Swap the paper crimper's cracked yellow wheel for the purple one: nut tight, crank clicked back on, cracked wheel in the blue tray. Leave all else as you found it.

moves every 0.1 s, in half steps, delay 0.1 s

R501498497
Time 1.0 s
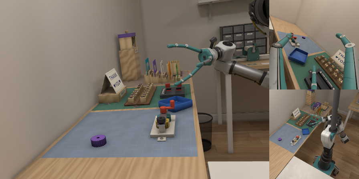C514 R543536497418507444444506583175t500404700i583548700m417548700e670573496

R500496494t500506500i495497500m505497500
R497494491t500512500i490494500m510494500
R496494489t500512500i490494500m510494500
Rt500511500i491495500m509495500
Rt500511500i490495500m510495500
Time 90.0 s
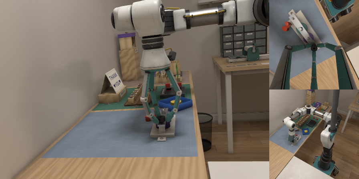C514 R512560414501600499535499406025t500482700i516510699m484509699e529491502

R501498497500350500500t500498500i502501500
R501498497500348500500m499500500
R501498497500348500500t500498500m499500500
R501498497501346502500i501500500
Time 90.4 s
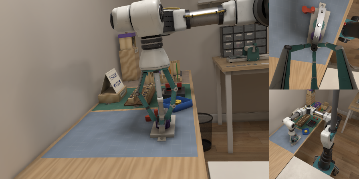C514 R512560414502600500592498461029t500480699i518511699m482510699e529491501

R501498497501346502500
R502498499501346502500t500499500m499501500
R502498499502348499500
R502498499502348499500
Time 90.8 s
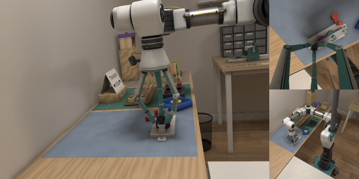C514 R512560414501600501590499543031t500478699i519511699m481511699e529491501

R503498497500348500500
R503498497500348500500
R503498497500348500500
R502498499500348500500
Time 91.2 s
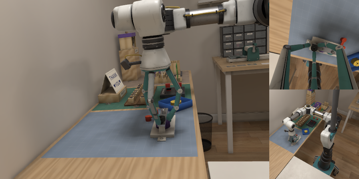C514 R512560414500600502530499595032t500478699i519511699m481511699e529490500

R501500497500346500500
R502500499500346500500
R501500497500346500500
R501498497500348500500
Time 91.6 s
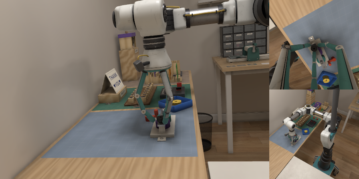C514 R512560414499600501449498586032t500478699i519511699m481511699e529490501

R501498497500348500500
R502498499500348500500
R502498499500348500500
R502498499502346499500
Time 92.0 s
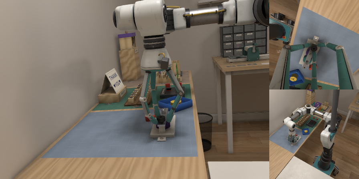C514 R512560414498600500402498521032t500478699i519511699m481511699e529490502

R501498497503346501500
R501498497501350502500t500502500i498499500m501499500
R501498497500372500500t500505500i496498500m503498500
R501498497500400500500
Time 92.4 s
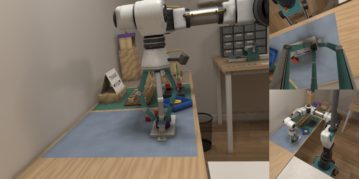C514 R512560414498600499418498442030t500479699i518511699m481511699e529490502

R501498497500436500500t500505500i496498500m503498500
R501500497500470500500t500499500i496497500m503498500
R501500497500516500500i501500500m503498501
R501500497500560500500t500502499i499499499m501500500
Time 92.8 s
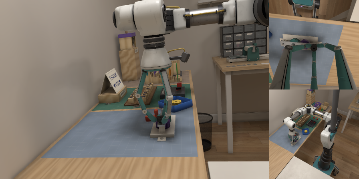C514 R512560414499600498443498418024t500481700i515509700m484509699e530490502

R502498499502602499500t500508498i493495497m506497497
R502498499500628500500t500512496i487492495m511493495
R501498497500644500500t500511497i487493496m511491496
R501498497500650500500
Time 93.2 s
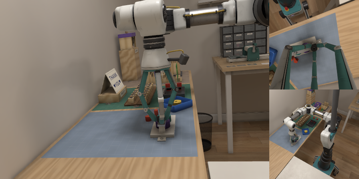C514 R512560414499600499409498458021t500483699i515508699m486510699e529490502

R501498497500652500500i487495496
R501498497500652500500
R501498497500652500500i487495496
R501498497501652502500
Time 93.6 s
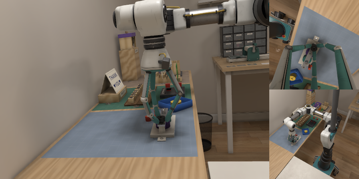C514 R512560414499600500407499537020t500483699i514508699m486509699e529490501

R501498497501652502500
R501498497501652502500
R501498497500652500500e499498498
R501498497500654500500
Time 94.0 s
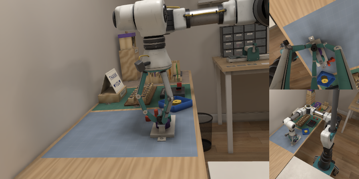C514 R512560414499600502465498594020t500483699i514508699m486509699e529490500

R499498498500654500500i487495496
R501498497500652500500
R501498497500652500500
R501498497500652500500
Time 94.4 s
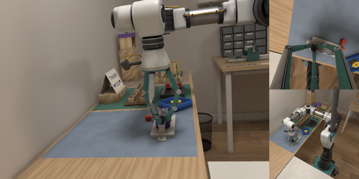C514 R512560414501600502545498589020t500484699i514509699m486509699e529490500

R501498497501652502500
R501498497501652502500
R501498497501652502500
R501498497500654500500t500508497i486495495m511491495
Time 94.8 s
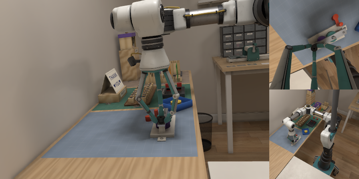C514 R512560414501600501596499527020t500484699i514509699m486509699e529490500

R501498497500654500500
R501498497500652500500
R501498497500652500500
R501498497500652500500
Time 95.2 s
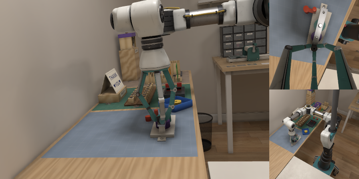C514 R512560414501600500585499447020t500483699i514509699m486509699e529491501

R501498497500654500500
R501498497501646502500
R501498497501608502500
hold
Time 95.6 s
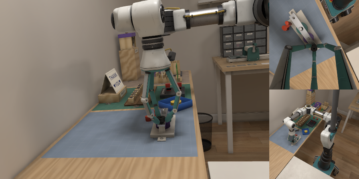C514 R513560414501600499520499402020t500483699i514509699m486509699e529491502

hold
R499498498500508500500
hold
Rt500511497i485495495m512492495
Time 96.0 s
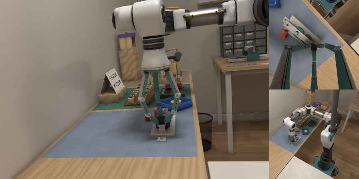C514 R513560414500600499502499400020t500483699i514509699m486509699e529491502

Rt500512497i483494494m514491495
R501498497500496500500t500506498i491497497m507495497
R501498497500490500500t500499500i500499500m500499500
R501498497500464500500i501500500m499500500
R501498497500422500500t500498500i501501500m499501500
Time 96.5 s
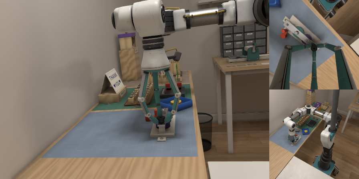C514 R513560414500600499504499400023t500482699i515509699m485509699e529491502

R501498497500384500500t500498500i501501500m498501500
R501498497500360500500i502501500m498501500
R501498497500350500500
R501498497500348500500i502501500m499501500
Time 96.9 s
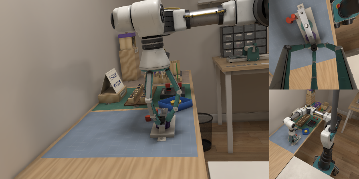C514 R512560414501600499560498420027t500480699i516511699m483510699e529491502

R501498497501346502500t500499500i502500500m499501500
R501498497501346502500m499501500
R501498497501346502500t500499500
R501498497502348499500i501500500m499500500
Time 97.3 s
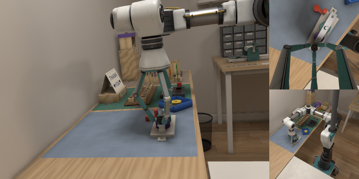C514 R512560414501600500600499491030t500479699i519511699m481511699e529491501

R501498497502348499500t500499500
R504498499502348499500
R504500499500346500500
R504500499500346500500
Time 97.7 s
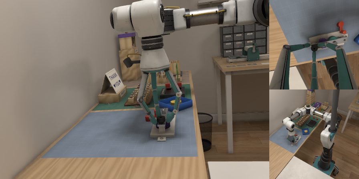C514 R512560414501600502574498567032t500478699i519511699m481511699e529490500

R501500497500346500500
R501498497500346500500
R501498497500346500500
R502498499500348500500
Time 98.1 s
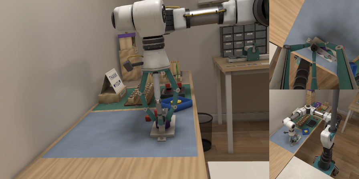C514 R512560414500600502499498600032t500478699i519511699m481511699e529490500

R502498499500348500500
R502498499500348500500
R501498497500346500500
R501498497500346500500
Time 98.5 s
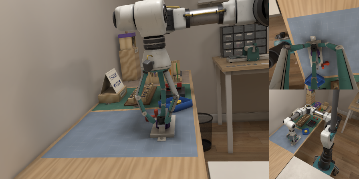C514 R512560414499600501426498567032t500478699i519511699m481511699e529490501

R501498497500346500500
R501498497500346500500
R502498499502346499500
R502498499503346501500
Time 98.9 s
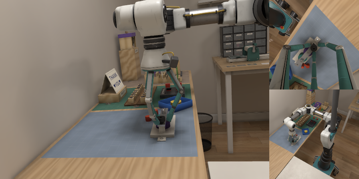C514 R512560414499600499401498490032t500478699i519511699m481511699e529490502

R502498499501360502500t500504500i496497500m504498500
R501498497500384500500
R501500497500418500500t500504500i496498500m504498500
R501500497500452500500t500504500i496498500m504498500
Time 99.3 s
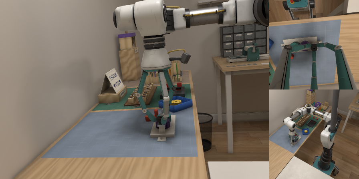C514 R512560414499600499433498426024t500481699i516509700m484509699e529490502

R501500497500494500500t500499500i499500500m504498500
R501498497500540500500t500501499i497498499m503499499
R501498497500584500500t500507498i491494497m509495497
R501498497500616500500t500510497i487492495m512493495
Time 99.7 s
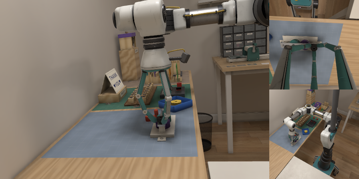C514 R512560414499600498434498424023t500481699i515509700m486509700e529490503

R503498497500636500500i487494495
R501498497500646500500i487494495m511492495
R501498497500650500500t500509497
R501498497500652500500i487494495m512491495
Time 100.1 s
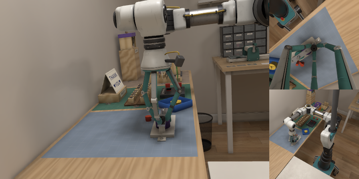C514 R512560414498600500401498487020t500482699i514508699m486508699e529490502

R501498497500652500500t500510497i486494495
R501498497500652500500
R501498497500652500500m513492495
R501498497500654500500t500511497i486493495m514491495
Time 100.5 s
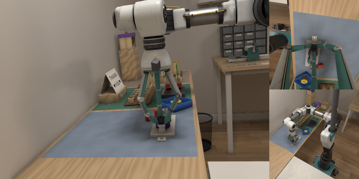C514 R512560414499600501423498564020t500483699i514508699m486508699e529490501

R501498497500654500500i485493495
R501498497501652502500
R501498497501652502500i485492494m515490494e499496498
R501498497501652502500
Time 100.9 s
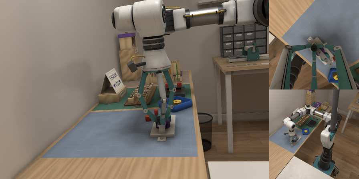C514 R512560414500600502495498600020t500483699i514509699m486508699e529491500

R501498497500652500500t500511497i484492494m516490494
R501498497500652500500m516490493
R499498498500652500500t500512496i483491493m517489493
R501498497500652500500
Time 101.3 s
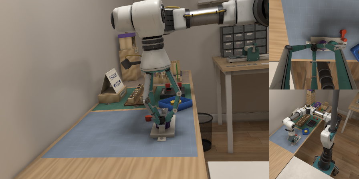C514 R513560414501600501570498571020t500483699i514509699m486509699e529490500

R501498497500652500500
R501498497500652500500
R501498497500654500500
R501498497501654502500
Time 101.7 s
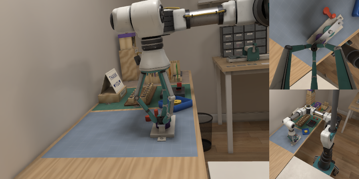C514 R513560414502600500600498497020t500484698i514509699m486509699e529491501

R501498497501652502500
R501498497500652500500
R501498497500652500500
R501498497500654500500
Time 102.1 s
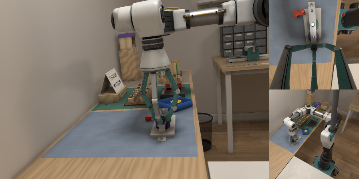C514 R513560414501600499565499424020t500483698i514509699m486509699e529491502

R501498497500628500500
R501498497500584500500
R501498497500542500500i482492493
hold
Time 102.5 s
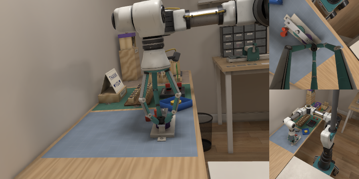C514 R513560414500600499506499400020t500483698i514508699m486508699e529491502

hold
hold
hold
R501498497500494500500t500509497i487494495m512492495
R501498497500482500500t500503499i495498499m504497499
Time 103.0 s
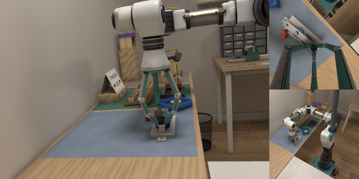C514 R513560414500600499502499400020t500483698i514509699m486508699e529491502

R501498497500442500500t500499500i501500500m499500500
R499498498500402500500t500499500i501501500m499501500
R499498498500368500500t500499500i502501500m499502500
R501498497500354500500t500498500i502501500m499502500
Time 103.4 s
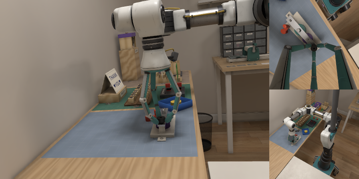C514 R512560414501600499526498403024t500481699i515510699m484508699e529491502

R501498497501348502500
R501498497501348502500t500499500i502500500m498501500
R501498497501346502500t500499500i502500500m498501500
R501498497502346499500i502500500m498501500
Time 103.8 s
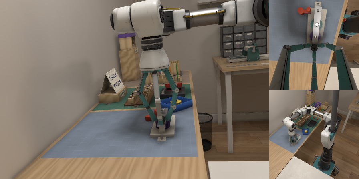C514 R512560414501600499587499451028t500479699i517511700m483510699e529491501

R502498499502346499500t500499501
R504498499502348499500t500499501
R504498499500348500500
R503498497500348500500
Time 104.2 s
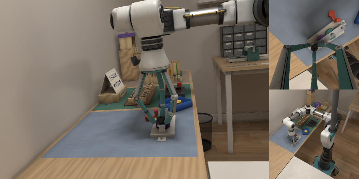C514 R512560414501600501595498532031t500478700i519511700m481511700e529491500

R501500497500346500500
R501500497500346500500
R501500497500346500500
R502498499500346500500
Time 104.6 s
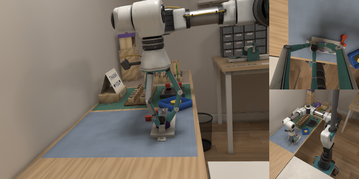C514 R512560414500600502540498592031t500478700i519511700m481511700e529490500

R502498499500348500500
R502498499500348500500
R501498497500348500500
R501498497500346500500
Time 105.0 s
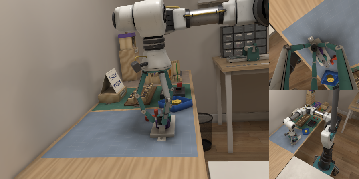C514 R512560414499600501459499591031t500478700i519511700m481511700e529490501

R501498497500346500500
R501498497500346500500
R502498499500346500500
R502498499500346500500
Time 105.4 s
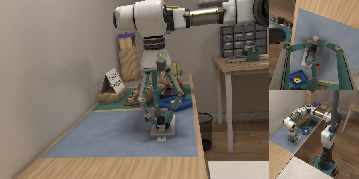C514 R512560414498600500405499531031t500478700i519511700m481511700e529490501

R502498499501346502500
R501498497501352502500t500503500i497498500m502498500
R501498497503372501500t500505500i495497500m504497500
R501498497502400499500t500505500
